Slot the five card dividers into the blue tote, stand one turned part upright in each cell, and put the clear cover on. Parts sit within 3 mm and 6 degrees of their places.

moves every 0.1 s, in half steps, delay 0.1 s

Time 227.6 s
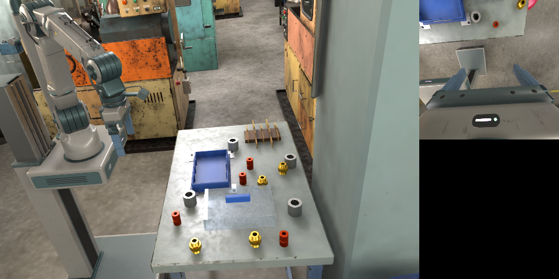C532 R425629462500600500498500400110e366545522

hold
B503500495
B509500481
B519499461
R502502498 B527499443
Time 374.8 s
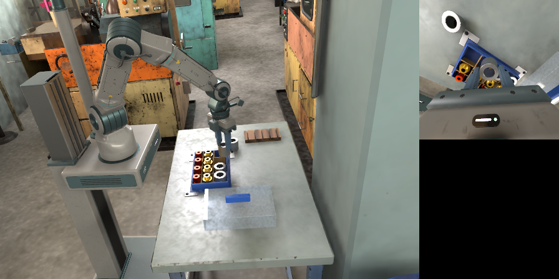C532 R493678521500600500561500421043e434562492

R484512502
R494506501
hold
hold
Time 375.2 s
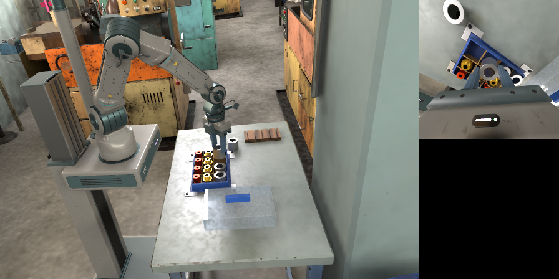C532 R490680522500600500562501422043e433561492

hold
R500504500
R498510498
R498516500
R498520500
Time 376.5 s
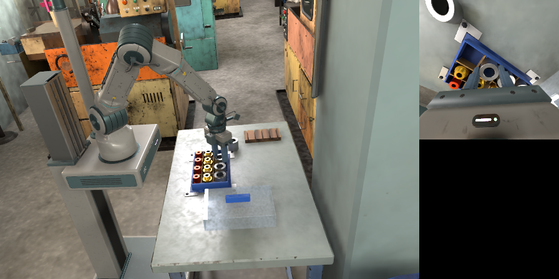C532 R490692521500600500562501422043e440567491

Re502502500
hold
R500498500
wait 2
R500500500500500500510
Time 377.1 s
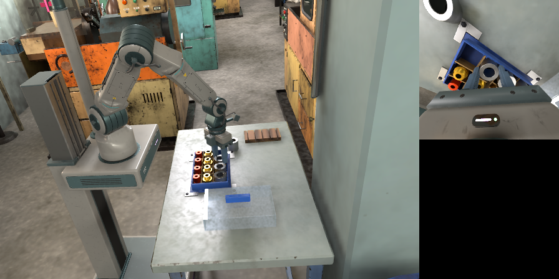C532 R490693521500600500562501422043e441567491

R500500500500500500505
hold
hold
R500490500
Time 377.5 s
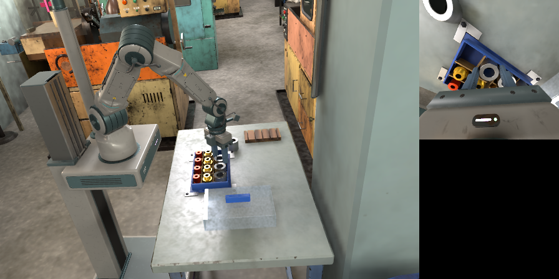C532 R490693521500600500562500422048e441567491

R500472500
R503462508
R511462527
R524472553
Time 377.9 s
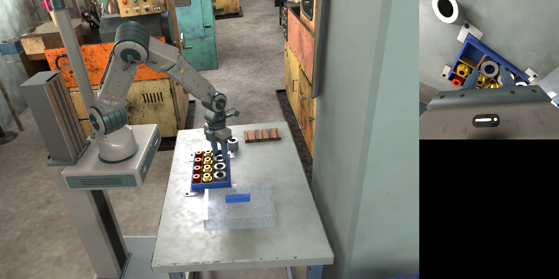C532 R490687522500600500562500422048e439565491

R537480577
R543490594500498500512e548514538
R545496598e554522540
R540500589e552524540
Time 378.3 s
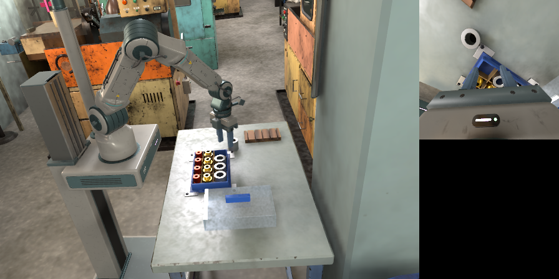C532 R498684538500600500563500422060e444565498

R533504576e544522537
R524510555e537518528
R516514534e526516519
R508512517e517512510
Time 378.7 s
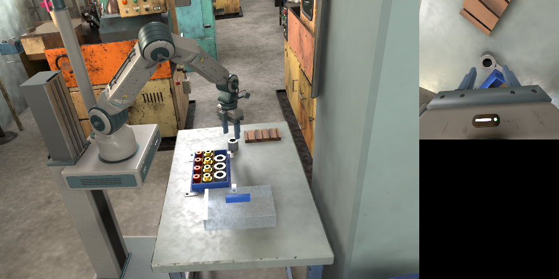C532 R504685553499600500563501422060e454571506

R503508508e507506505
R502504502e504502502
hold
hold
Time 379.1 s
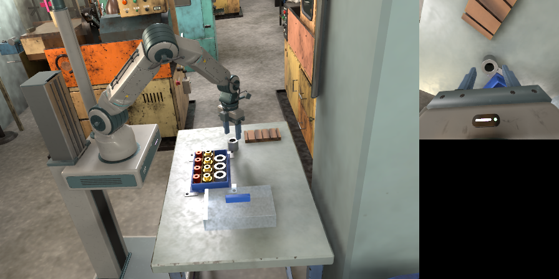C532 R504687554500600500563500422060e455572507

hold
R498508500
R500520498
R500532498
R500534498
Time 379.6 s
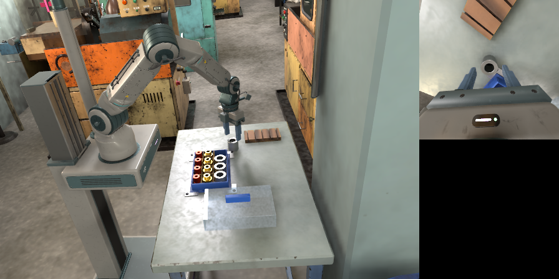C532 R504688554500600500563500422060e456572507

R500526500
R500514500
hold
hold
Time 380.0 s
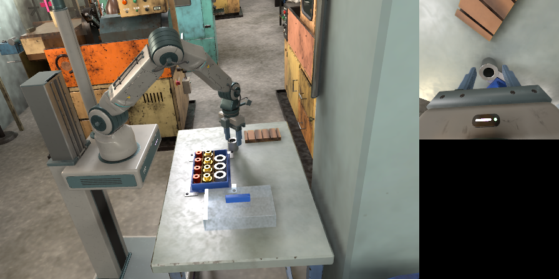C532 R504694554500600500563501422060e459575508

R500500500498500500478
hold
hold
hold
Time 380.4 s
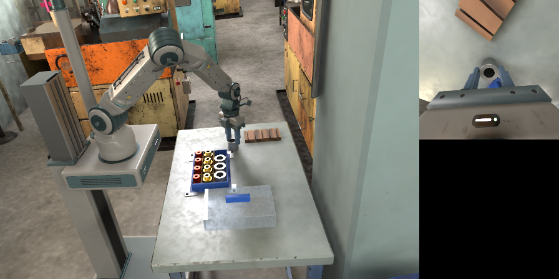C532 R504694554500600500563500422043e459575508

R500498500
R500488500500500498493
R498472498
R489446487e464472482
R479430473
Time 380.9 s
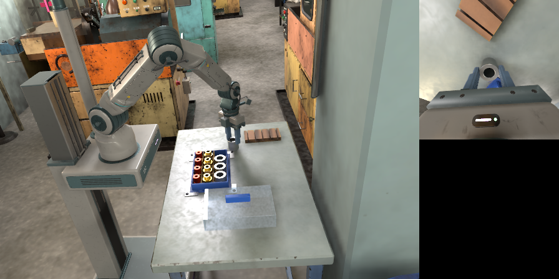C532 R504692553500600500563500422044e458573508

R462434449
R450452432
R448474429
R457488441
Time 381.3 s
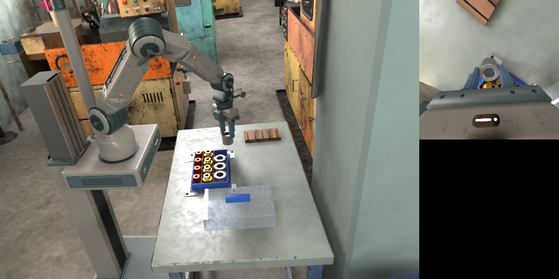C532 R498680545501600500563499422044e445565502

R468500460
R479504475500500502500
R489504487
R497502494
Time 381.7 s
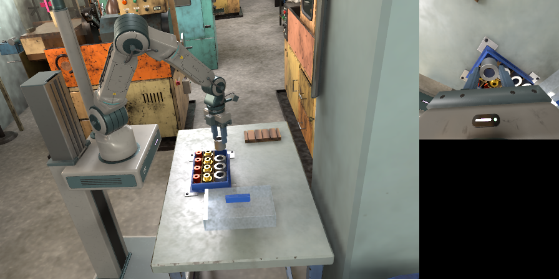C532 R491680535500600500563500422044e437561499

hold
hold
hold
R502504500
R502510500
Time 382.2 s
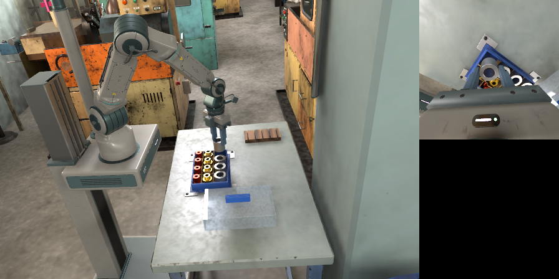C532 R490680535500600500563500422044e438561499

R500516500
R498518500
R498520500
R500520500e517514494
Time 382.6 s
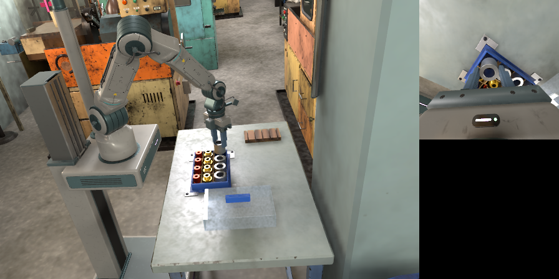C532 R491683535500600500563500422044e440562499

R500524500
R500528500
R498526500
R500520502
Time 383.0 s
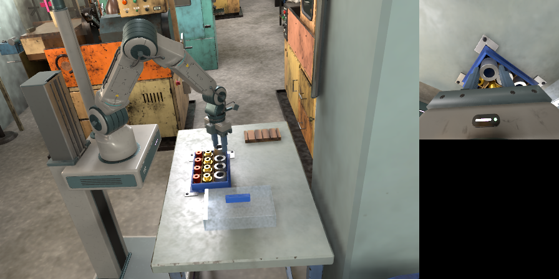C532 R491689534500600500563500422044e444565498

R498514500
R500508500
hold
R500498500
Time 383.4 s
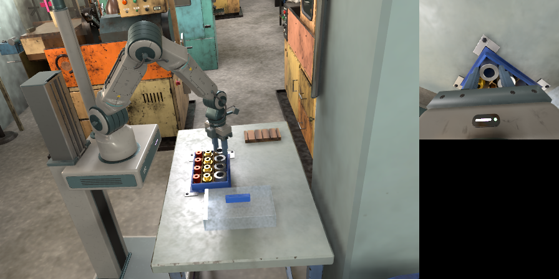C532 R491693535500600500563500422044e446567498

hold
hold
R500500500500500500510
R500500500500500500505
hold
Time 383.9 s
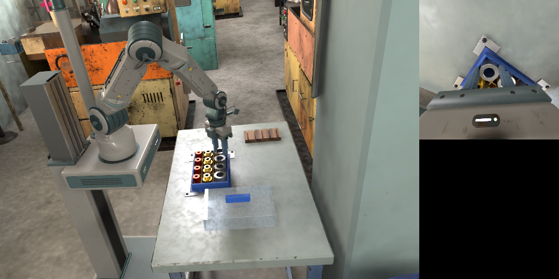C532 R491693535500600500563500422054e446567498

hold
R498488500
R498470500
R502456484500502500500
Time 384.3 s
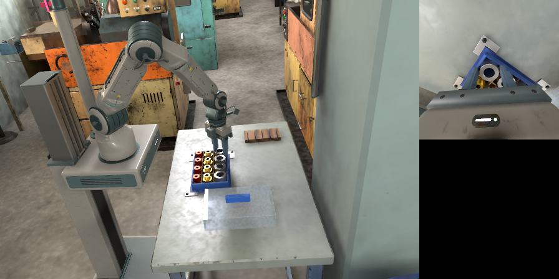C532 R491692535500600500563500422049e446567498

R507458459500506500500
R511464427500516500500
R514474401500526500500e458494459
R517478387500532500487e461500455
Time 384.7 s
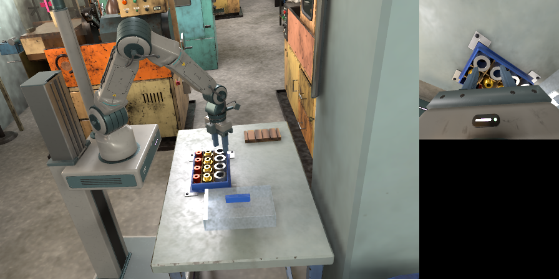C532 R492684527500600500559500419049e438563495

R518484381500532500500e467504456
R518484381500532500500e470506460
R516484381500532500500
R516484379500532500500
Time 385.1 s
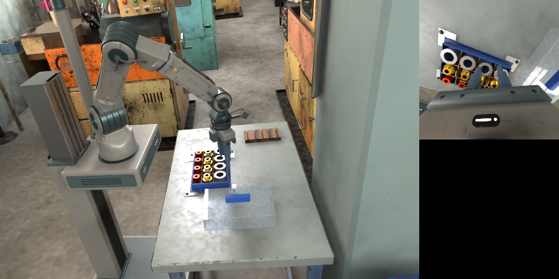C532 R496680501500600500537500407036e430564485

R518486379500532500500
R518486381498532500500
R518486381498534500500e492522463
R515490389498532500500e494526463
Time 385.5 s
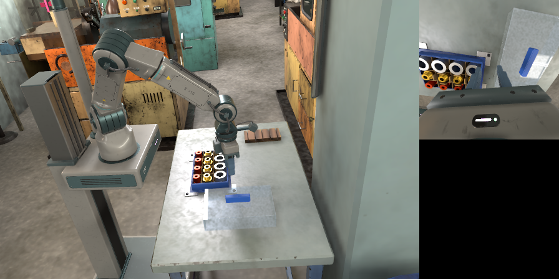C532 R499677480500600501518500402036e428566480

R513496403500528500500
R511506427500520500500
R510512453500512500500
R505514474
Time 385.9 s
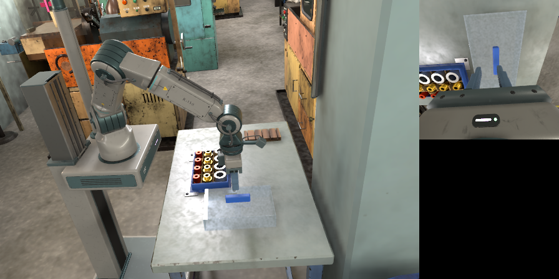C532 R502676460500600501499501400036e428572473

R501512490
hold
hold
hold
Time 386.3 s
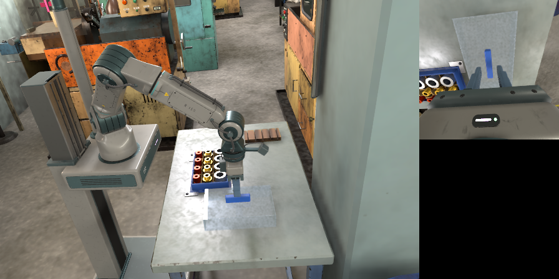C532 R503678457500600501497501400036e429574471

R500510500
R500524502
R500536502
R500540500
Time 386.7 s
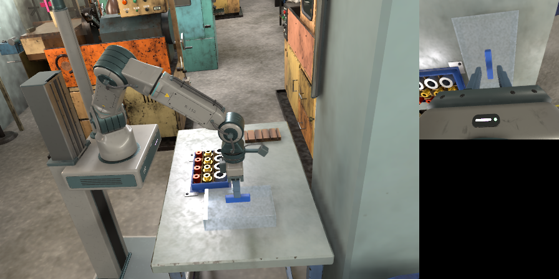C532 R503680457500600500497500400036e430575471

R500532500
R500518500
R500506502
R500502500
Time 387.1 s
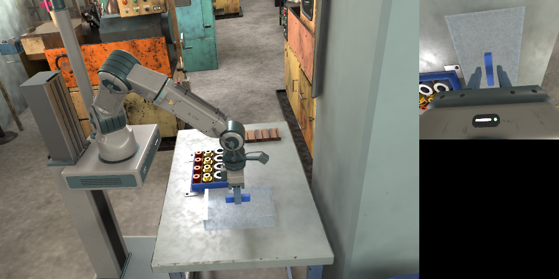C532 R503687457500600500497500400036e432577469

hold
R500500500500500500474
hold
hold
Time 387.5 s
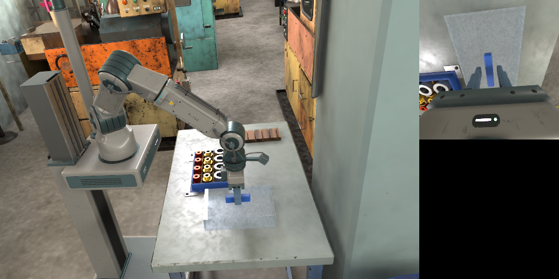C532 R503687457500600500497500400018e432577469

hold
R500496500
R500486500498500500494
R500470500498502500500
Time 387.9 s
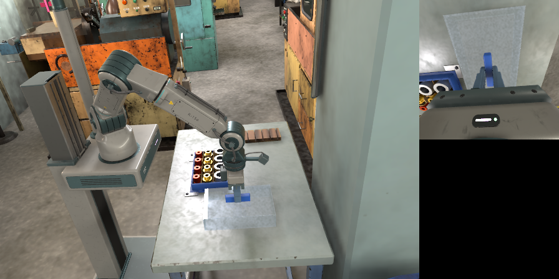C532 R503687457500600500497500400015e432577469

R498450504500512500500
R497436510500524500500e479468522
R494438517500530500500
R491450525500534500500
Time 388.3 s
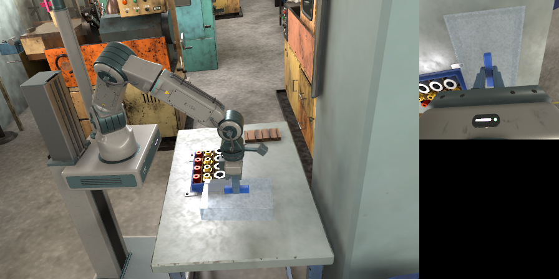C532 R502677458500600500486500401015e429573473

R487466529500534500500
R486478537500534500500
R483488546500534500500
R482494554500536500500
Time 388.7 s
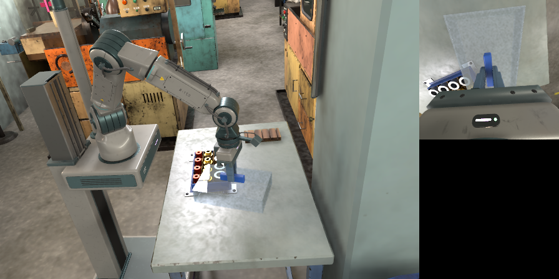C532 R500671465500600500463500407015e427566479

R477498558500538500500
R477500560502540500500
R477502560502540500500
R477502558500540500500
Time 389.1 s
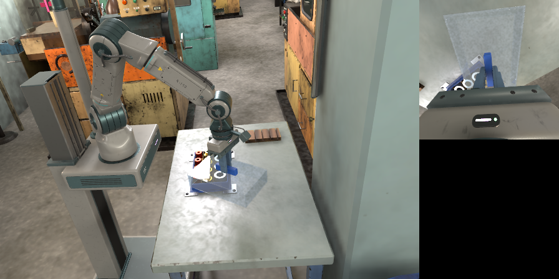C532 R495671476500600500439500421015e425560488

R477500558500538500500
R477498560500538500500
R477500560500540500500
R477500558500540500500e492482535
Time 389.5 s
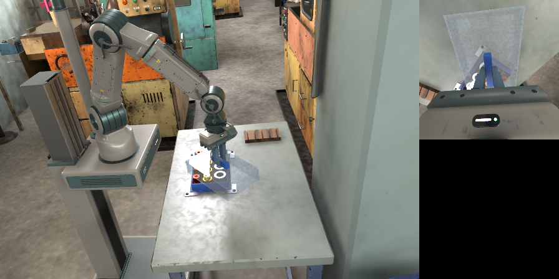C532 R490671488500600500420500440015e424556496

R477500558500540500500
R479500556500538500500
R479502556500538500500
R480500554502540500500
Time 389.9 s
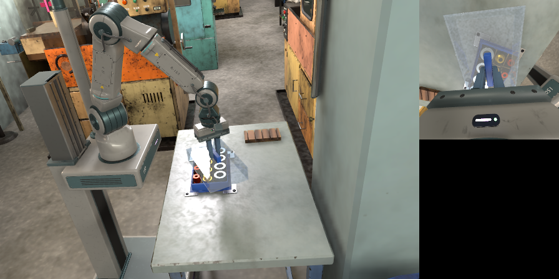C532 R486672501500600500405500468015e422551506

R480500550502540500500
R480502548500538500500
R485508545500532500500
R485512539500526500500
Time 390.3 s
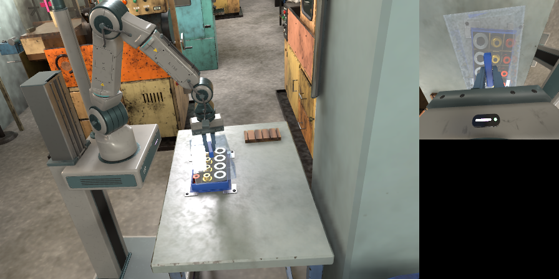C532 R482672510500600500400500491015e421550511

R491516527500518500500
R492518517
R497516508
hold
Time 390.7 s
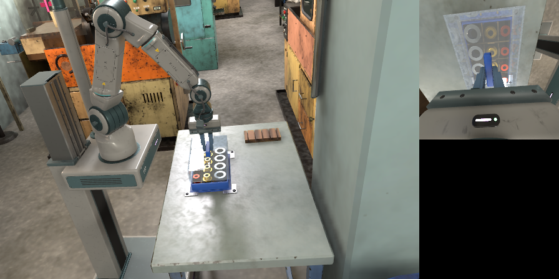C532 R480676515500600500400500502015e423550514

R500502500
R498500500500502500500
hold
R500498500
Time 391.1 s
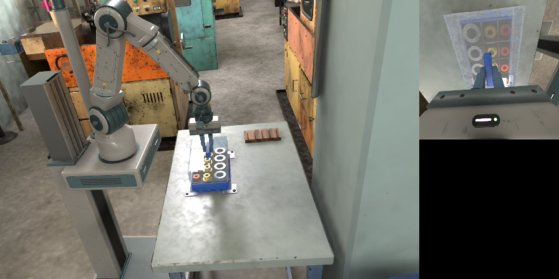C532 R480677515500600500400500503015e424550513

hold
R500500500
R498506500
R498510500
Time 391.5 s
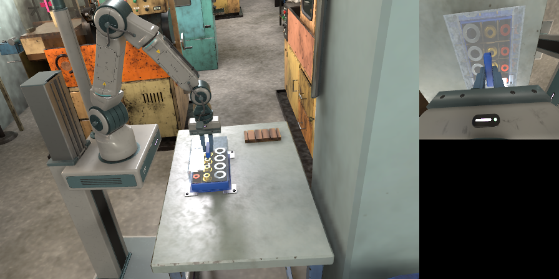C532 R480677515500600500400500503015e424550513

R500512500
R500512500
R500512500
R500510502
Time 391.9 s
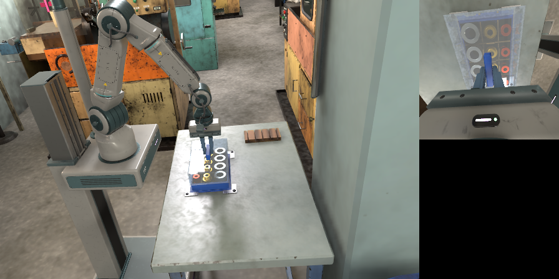C532 R480679515500600500400500503015e426551513

R500510500
R500510500
R500512500
R500510500
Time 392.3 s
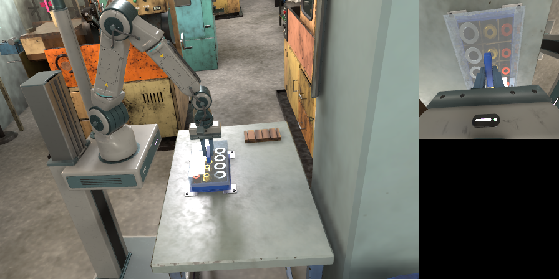C532 R480682515500600500400500503015e428552512

R500510500
R500510500
R500512500
R500512500
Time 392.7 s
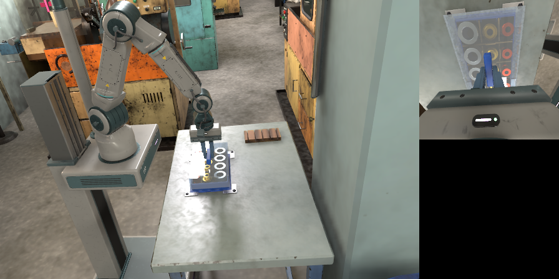C532 R480684515500600500400500503015e430553511

R500510500
R500506500
hold
hold
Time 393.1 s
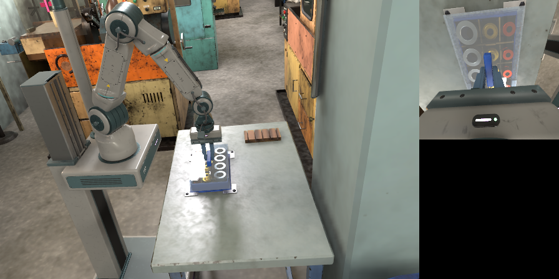C532 R480686515500600500400500503015e431554511

R500502500500500500521
hold
hold
hold
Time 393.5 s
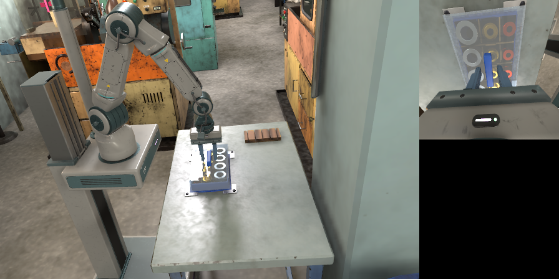C532 R480686515500600500400500503036e432554511

R498496500
R498482500e484494498
R500464500e470486502
R500440500e452478513
R500424500
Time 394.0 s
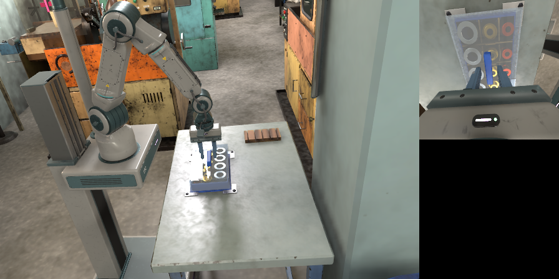C532 R480683515500600500400500503036e429553511

R500412500
R500410500500500500534
R500422500
R500438500
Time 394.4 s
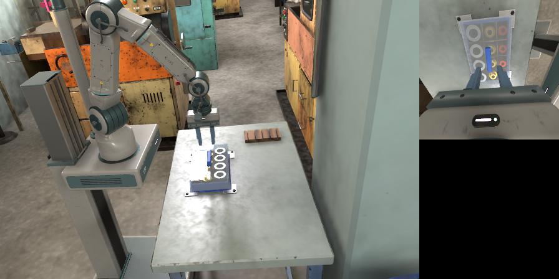C532 R480666515501600500400501503048e416547517

R502458500
R502472500
R500486500
hold
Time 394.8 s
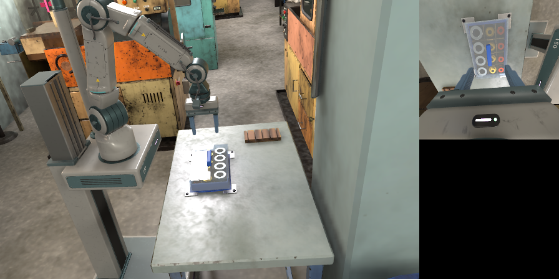C532 R480657515501600500400501503070e410545522

R500498500
hold
hold
hold
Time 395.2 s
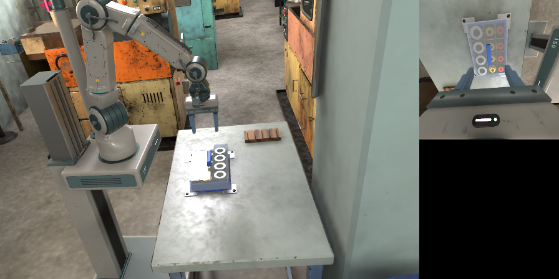C532 R480656515500600500400500503070e409545522

hold
hold
hold
hold
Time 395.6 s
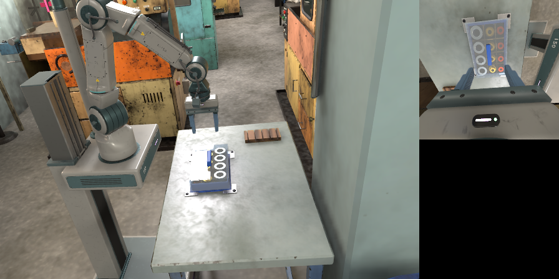C532 R480656515500600500400500503070e409545522

done
